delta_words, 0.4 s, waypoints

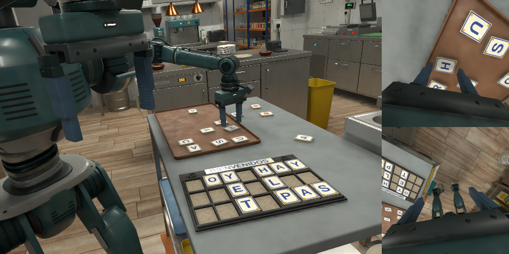R -108 102 338, 0 100 0, -59 0 -81, 110. L 118 364 973, -1 100 0, -87 -1 -50, 60. Base. Camera 404, -3 36 93, 100 9 0

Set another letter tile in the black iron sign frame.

L left 1 down 19 away 1 tipaway 0 B500500500
